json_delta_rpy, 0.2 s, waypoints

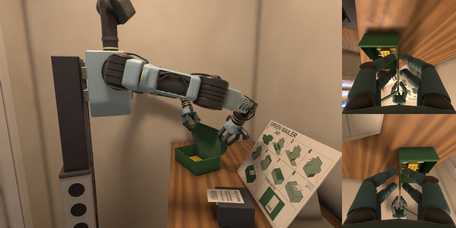R 552 -75 944, -8 53 -85, -99 -14 0, 12, tips 19 -13 131, 19 15 131, -19 15 131, -19 -13 131. L 513 212 946, 7 -52 -85, 99 13 0, 11, tips 19 13 131, 19 -15 131, -19 -13 131, -19 14 131. Base. Camera 19 -887 1260, 30 94 -19, 95 -31 -1

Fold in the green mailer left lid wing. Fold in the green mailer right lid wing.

{"right": {"position": {"x": 0.2, "y": 0.0, "z": -0.1}, "grip": 0.04, "thumb": {"thumb_x": 0.0, "thumb_y": 5.0, "thumb_z": 0.0}, "index": {"index_x": 0.0, "index_y": -4.0, "index_z": 0.0}, "middle": {"middle_x": 0.0, "middle_y": -4.0, "middle_z": 0.0}, "ring": {"ring_x": 0.0, "ring_y": 4.5, "ring_z": 0.0}}, "left": {"position": {"x": 0.2, "y": 0.1, "z": -0.1}, "grip": 0.03, "thumb": {"thumb_x": 0.0, "thumb_y": -5.0, "thumb_z": 0.0}, "index": {"index_x": 0.0, "index_y": 4.0, "index_z": 0.0}, "middle": {"middle_x": 0.0, "middle_y": 6.0, "middle_z": 0.0}, "ring": {"ring_x": 0.0, "ring_y": -5.0, "ring_z": 0.0}}, "base": {"forward": -0.1, "left": -0.1, "turn_left": 0.0}}
